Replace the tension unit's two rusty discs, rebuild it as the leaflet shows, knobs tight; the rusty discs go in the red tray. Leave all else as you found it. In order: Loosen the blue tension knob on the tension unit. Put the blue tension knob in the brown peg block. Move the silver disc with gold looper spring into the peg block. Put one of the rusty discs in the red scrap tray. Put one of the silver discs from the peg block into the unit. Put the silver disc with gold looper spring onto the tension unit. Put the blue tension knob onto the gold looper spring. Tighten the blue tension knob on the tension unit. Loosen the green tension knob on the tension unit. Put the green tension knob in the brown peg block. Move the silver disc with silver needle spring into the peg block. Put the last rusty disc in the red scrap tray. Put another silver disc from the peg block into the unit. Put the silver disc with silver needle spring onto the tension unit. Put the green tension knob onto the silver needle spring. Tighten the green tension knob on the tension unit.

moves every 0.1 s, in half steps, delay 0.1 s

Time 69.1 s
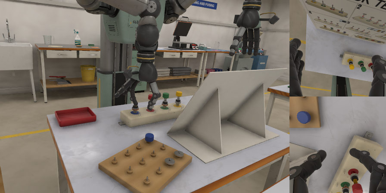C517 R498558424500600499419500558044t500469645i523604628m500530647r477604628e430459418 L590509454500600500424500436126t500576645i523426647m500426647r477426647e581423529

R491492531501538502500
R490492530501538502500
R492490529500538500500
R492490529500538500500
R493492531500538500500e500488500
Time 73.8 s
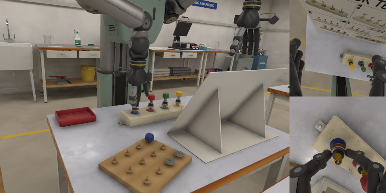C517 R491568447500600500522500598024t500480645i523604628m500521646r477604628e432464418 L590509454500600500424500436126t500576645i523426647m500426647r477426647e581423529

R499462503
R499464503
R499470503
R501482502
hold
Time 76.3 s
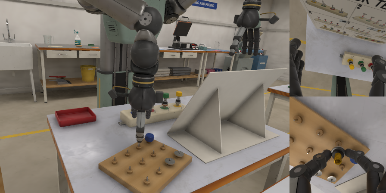C517 R497570389500600500499500600024t500479645i523604628m500520646r477604628e438463418 L590509454500600500424500436126t500576645i523426647m500426647r477426647e581423529

R498526505
R498528505
R501522502
R501516502
R500514504
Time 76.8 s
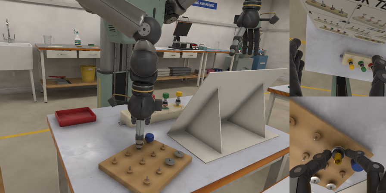C517 R497576389500600500499500600024t500479645i523604628m500520646r477604628e439466418 L590509454500600501424501436126t500576645i523426647m500426647r477426647e581423529

hold
hold
R501498502500498500500
hold
hold
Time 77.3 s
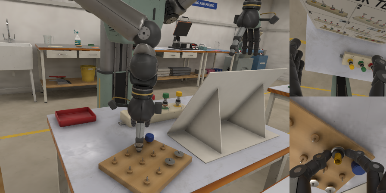C517 R497578389500600500498500600024t500479645i523604628m500520646r477604628e440467418 L590509454500600500424500436126t500576645i523426647m500426647r477426647e581423529

Rt500489500m500510500
Rt500480499m500512500
Rt500480499m500512500
Rt500492500m500506500
Rt500502500m500499500
Rt500506501
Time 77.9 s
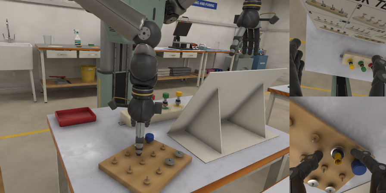C517 R497578389500600500498500600053t500462644i523604628m500532646r477604628e440467418 L590509454500600500424500436126t500576645i523426647m500426647r477426647e581423529

hold
hold
Rt500502500
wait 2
R499478503
R500458504
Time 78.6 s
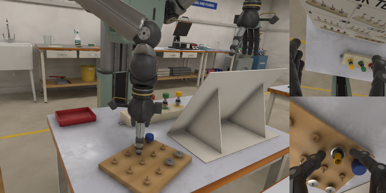C517 R497578389500600500498500600044t500468645i523604628m500530646r477604628e440467418 L590509454500600500424500436126t500576645i523426647m500426647r477426647e581423529

R500446504
R500444511500502500500
R497444536500506500500
R493448565501510502500e475472503
R490460590501510502500e474478504
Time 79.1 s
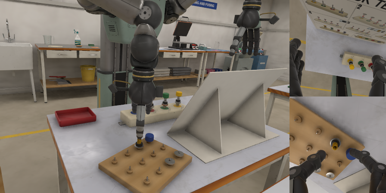C517 R497565392500600500500500600044t500468645i523604628m500530646r477604628e434461418 L590509454500600501424500436126t500576645i523426647m500426647r477426647e581423529

R489470605500510500500e474490504
R490476611500512500500e475494503
R489478609501512502500
R489480609503512501500
R489482609502512499500
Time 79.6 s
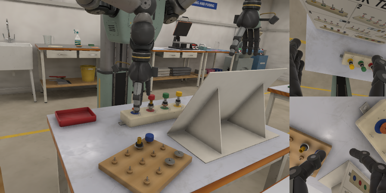C517 R494557420500600499511501599044t500468645i523604628m500530646r477604628e426457419 L590509454500600501424500436126t500576645i523426647m500426647r477426647e581423529

R489488609500512500500
R489500603501510502500e531498497
R493522569503508501500e531508497
R498544533
R498554511502502499500
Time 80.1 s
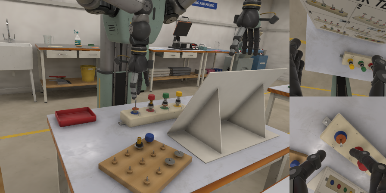C517 R491557445500600499521501598044t500468645i523604628m500530646r477604628e430457419 L590509454500600500424500436126t500576645i523426647m500426647r477426647e581423529

R499554503
R501544502500500500500
R499536503
R499520503
hold
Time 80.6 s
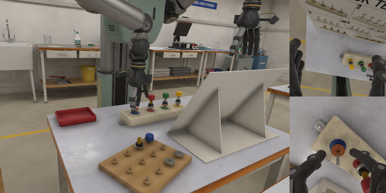C517 R491570447500600500522500598044t500468645i523604628m500530646r477604628e433465418 L590509454500600501424500436126t500576645i523426647m500426647r477426647e581423529

hold
hold
Rt500510500m500490500
hold
hold
hold
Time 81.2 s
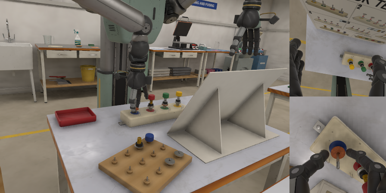C517 R491571447500600500522500598032t500474645i523604628m500523646r477604628e433466418 L590509454500600500424500436126t500576645i523426647m500426647r477426647e581423529

Rt500502500
Rt500502500m500498500
Rt500503500m500497500
Rt500504500m500496501
Rt500504500m500495500
Rt500504499
Rm500494498
Rt500504498m500494497
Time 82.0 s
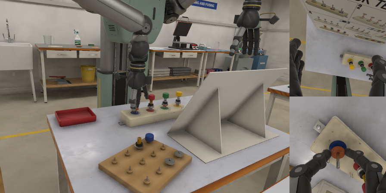C517 R491571447500600500522500598024t500479646i523604628m500520648r477604628e433466418 L590509454500600500424500436126t500576645i523426647m500426647r477426647e581423529

Rt500504497m500494496
R501494502
R501486502
R500476504
R500468504
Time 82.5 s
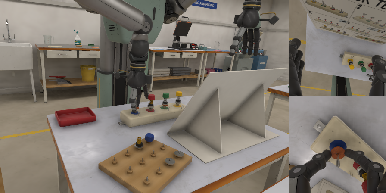C517 R491570446500600500521500598023t500479644i523604628m500520646r477604628e433465418 L590509454500600500424500436126t500576645i523426647m500426647r477426647e581423529

R499460503
R501454502e494472502
R500460504e499472503
R500472504
R499484503
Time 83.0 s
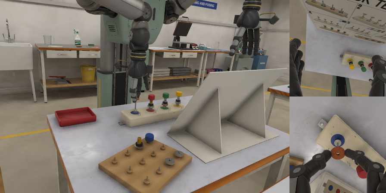C517 R491560447500600500522500598023t500479644i523604628m500520646r477604628e431459419 L590509454500600500424500436126t500576645i523426647m500426647r477426647e581423529

hold
hold
hold
R490486502500502500500
R475476501500504500500
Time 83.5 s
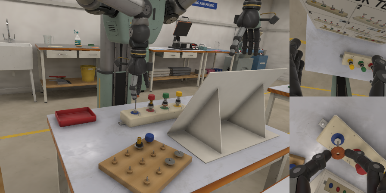C517 R491558447500600500522500598023t500479644i523604628m500520646r477604628e430458419 L590509454500600500424500436126t500576645i523426647m500426647r477426647e581423529

R444486498500506500500
R417504496500508500500
R403518493500508500500
R401524494498508501500
R399528494498510501500
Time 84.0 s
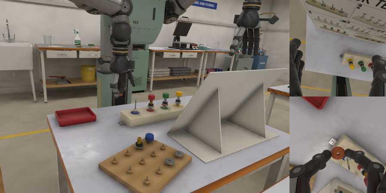C517 R471558445500600500528500596023t500479644i523604628m500520646r477604628e410461423 L590509454500600500424500436126t500576645i523426647m500426647r477426647e581423529

R403526493500510500500
R401526494501510502500
R402528495499510503500
R412532496498508501500
R423538496498508501500
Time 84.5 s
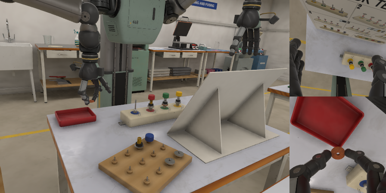C517 R445566443500600500537500593023t500479644i523604628m500520646r477604628e379470442 L590509454500600500424500436126t500576645i523426647m500426647r477426647e581423529

R449536496498506501500e468500538
R476530499500504500500e490494513
R492516501
hold
R501498502498500501500
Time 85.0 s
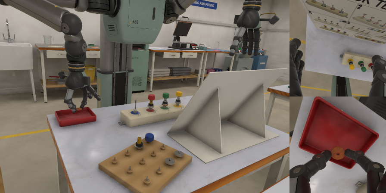C517 R435574442500600500540500591023t500479644i523604628m500520646r477604628e369472452 L590510454500600501424500435126t500576645i523426647m500426647r477426647e581423529

hold
hold
R500514504
R501530504
R501534502
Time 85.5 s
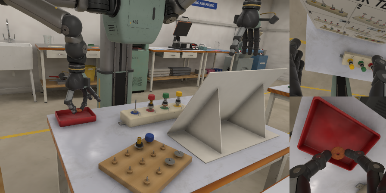C517 R435576442500600500541500591023t500479644i523604628m500520646r477604628e370472452 L590509454500600500424500436126t500576645i523426647m500426647r477426647e581423529

R501530502
R499518503
hold
hold
hold
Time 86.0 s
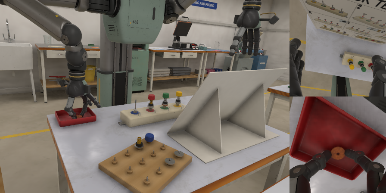C517 R435582442500600500540500591023t500479644i523604628m500520646r477604628e372472449 L590509454500600500424500436126t500576645i523426647m500426647r477426647e581423529

Rt500490500m500511500
Rt500483500
Rt500480499m500511499
Rt500493500m500506500
Rt500501501m500501501
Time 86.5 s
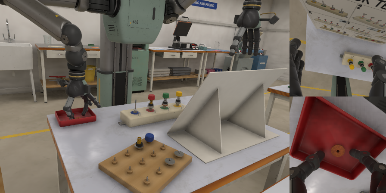C517 R435582442500600500540500591049t500464644i523604628m500531645r477604628e372472449 L590509454500600500424500436126t500576645i523426647m500426647r477426647e581423529

Rt500506501m500499501
Rm500498501
hold
hold
Rm500499500
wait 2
R501480502
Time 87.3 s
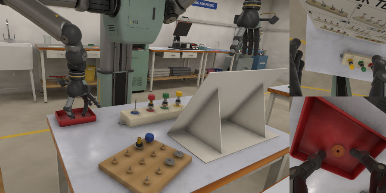C517 R435582442500600500540500591043t500469645i523604628m500530647r477604628e372472449 L590509454500600500424500436126t500576645i523426647m500426647r477426647e581423529

R503462501
R511450496500498500500
R526448484500496500500
R549460461500494500500
R572476442500492500500
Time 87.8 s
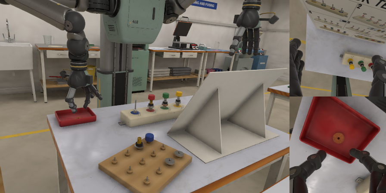C517 R438572440500600500539500592043t500469645i523604628m500530647r477604628e371471449 L590509454500600500424500436126t500576645i523426647m500426647r477426647e581423529

R582486436500490500500
R584488435500490500500
R583488438500490500500e587486436
R581490438500490500500e588482444
R580490436498490501500
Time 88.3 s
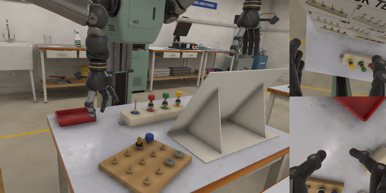C517 R459568422500600500531500595043t500469645i523604628m500530647r477604628e392469431 L590510454500600501424501436126t500576645i523426647m500426647r477426647e581423529

R580490436498492501500
R580490436499492498500
R580490436499490498500
R580490436499490498500e594488476
R582490436497490499500
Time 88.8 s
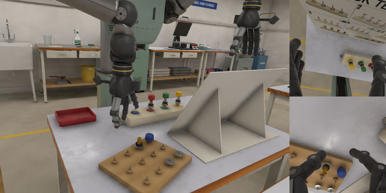C517 R484566402500600501521500598043t500469645i523604628m500530647r477604628e416466421 L590509454500600501424501436126t500576645i523426647m500426647r477426647e581423529

R580490436498490501500
R580490436500490500500
R582488436497492499500
R580492436497492499500
R574500441498492501500
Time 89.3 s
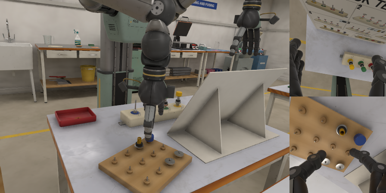C517 R506564383500600500512500599043t500469645i523604628m500530647r477604628e443465418 L590509454500600500424500436126t500576645i523426647m500426647r477426647e582422529

R568508448498492501500
R547516467497494499500
R519520484497496499500
R504514494
hold
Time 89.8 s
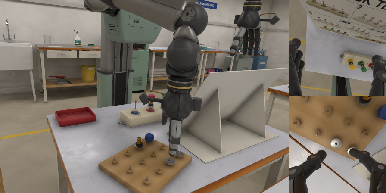C517 R519568373499600500506500600043t500469645i523604628m500530647r477604628e469470423 L590509454500600500424500436126t500576645i523426647m500426647r477426647e582422529

hold
hold
hold
hold
R496498506
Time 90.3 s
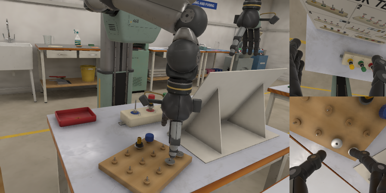C517 R519568372500600500506500600043t500469645i523604628m500530647r477604628e470471424 L590509454500600500424500436126t500576645i523426647m500426647r477426647e582422529

hold
hold
R498496505
hold
hold
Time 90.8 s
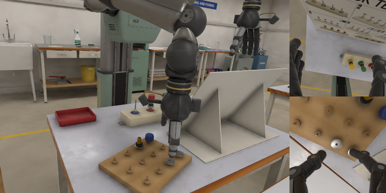C517 R519568373500600500507500600043t500469645i523604628m500530647r477604628e469471423 L590509454500600500424500436126t500576645i523426647m500426647r477426647e582422529

R499512503
R498526501
R496534501
R497532503
R497528503
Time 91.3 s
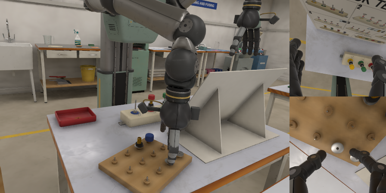C517 R519573372500600500507500600043t500469645i523604628m500530647r477604628e472474425 L590509454500600500424500436126t500576645i523426647m500426647r477426647e582422529

R497520503
R498510505
hold
hold
hold
hold
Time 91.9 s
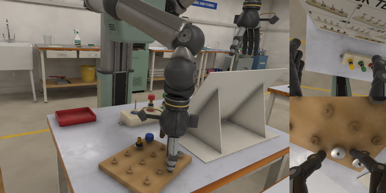C517 R519578372500600500506500600043t500469645i523604628m500530647r477604628e474478426 L590509454500600500424500436126t500576645i523426647m500426647r477426647e582422529

Rt500509500m500491500
Rt500510500m500490500
hold
hold
hold
Rt500503501m500497500
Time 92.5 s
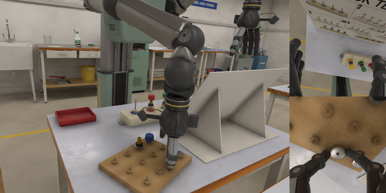C517 R519578372500600500506500600026t500478645i523604628m500521647r477604628e474478426 L590509454500600500424500436126t500576645i523426647m500426647r477426647e582422529

Rm500495500
Rt500504501m500494499
Rt500504500m500493499
Rt500504499m500493498
Rt500504497m500492497
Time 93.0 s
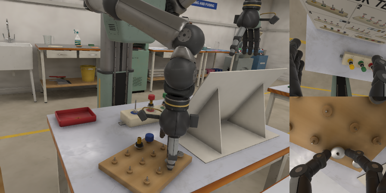C517 R519578372500600500506500600024t500479646i523604628m500520647r477604628e474478426 L590509454500600500424500436126t500576645i523426647m500426647r477426647e582422529

hold
hold
hold
R498492505
R498486505
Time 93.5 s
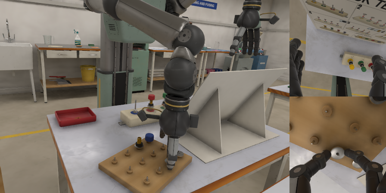C517 R519578372500600500506500600024t500478645i523604628m500519647r477604628e474478426 L590509454500600500424500436126t500576645i523426647m500426647r477426647e582422529

R498480505
R498476505
R498482505
hold
hold
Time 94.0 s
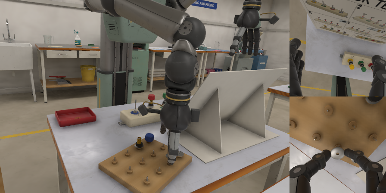C517 R519574372500600500506500600024t500478645i523604628m500519647r477604628e472475425 L590509454500600500424500436126t500576645i523426647m500426647r477426647e582422529

hold
R494480513
R490464525500502500500
R481458550500504500500
R471460574500504500500
R467464586500504500500e419468480
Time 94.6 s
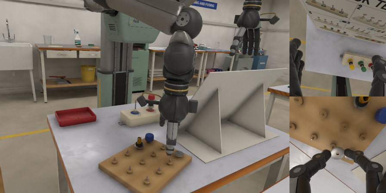C517 R517569377500600500508500600024t500478645i523604628m500519647r477604628e462470421 L590509454500600500424500436126t500576645i523426647m500426647r477426647e582422529

R466472599502506499500e427466488
R465478604502506499500e432476492
R465478602501504502500e450480498
R465478602503504501500e455474500
R465478602503506501500e460480501
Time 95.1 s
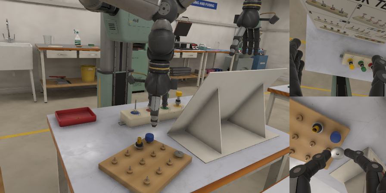C517 R507561402500600499513501599024t500478645i523604628m500519647r477604628e440462418 L590509454500600500424500436126t500576645i523426647m500426647r477426647e582422529

R465478602503506501500e464488501
R465478602503506501500e475476503
R462480601501504502500e484474504
R464480600501504502500e488484502
R466490595503506501500e496498501
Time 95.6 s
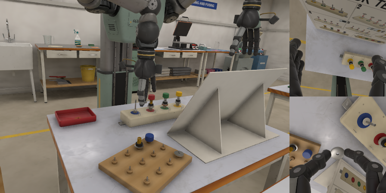C517 R497556430500600499518501598024t500478645i523604628m500519647r477604628e431456419 L590509454500600501424500436126t500576645i523426647m500426647r477426647e582423529

R471502584
R481516555501502502500
R490524525500502500500
R497518508
hold
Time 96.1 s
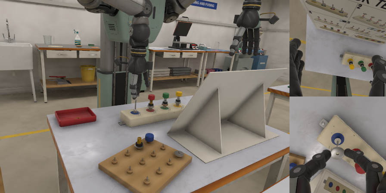C517 R491558447500600499521501598024t500478645i523604628m500519647r477604628e431458418 L590509454500600500424500436126t500576645i523426647m500426647r477426647e582422529

hold
R501498504
hold
R501502504
R503508501
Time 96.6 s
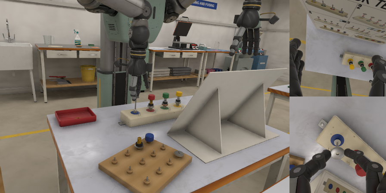C517 R491559447500600500521500598024t500478645i523604628m500519647r477604628e430458418 L590509454500600500424500436126t500576645i523426647m500426647r477426647e582422529

R503510501
R501508502
R499504503
hold
hold
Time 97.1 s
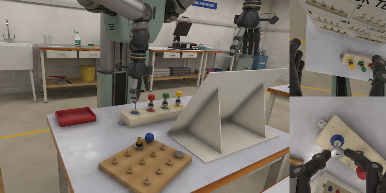C517 R491561447500600500521500598024t500478645i523604628m500519647r477604628e431460418 L590509454500600500424500436126t500576645i523426647m500426647r477426647e582422529

hold
hold
R501498502
hold
R501498502
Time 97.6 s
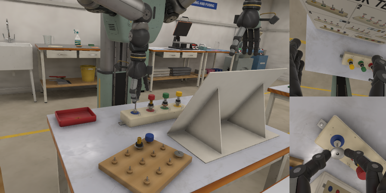C517 R491561447500600500521500598024t500478645i523604628m500519647r477604628e431460418 L590509454500600500424500436126t500576645i523426647m500426647r477426647e582422529

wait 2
R501510502
R501522502
R501528502
R501530502
R501528502
